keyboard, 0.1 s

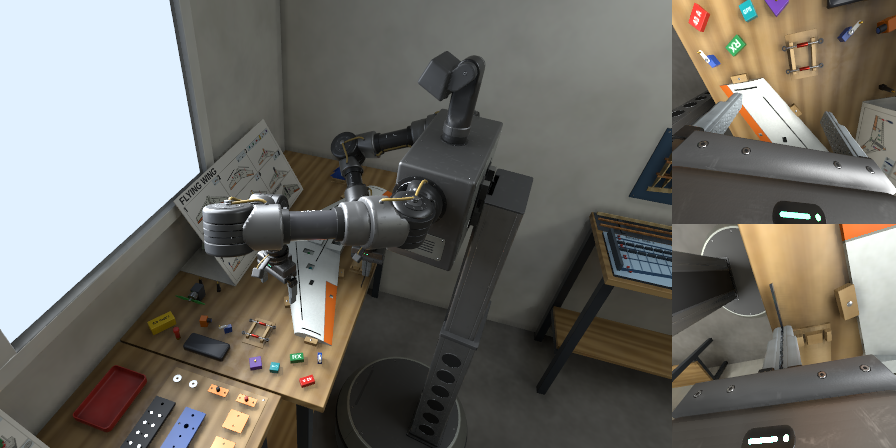R 155 1089 1100, 0 100 0, -95 0 31, 2. L -128 936 868, 0 100 0, -75 0 66, 110. Base. Camera 1116, 3 62 78, 100 -4 0

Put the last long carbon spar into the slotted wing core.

R> r14 e1 x2
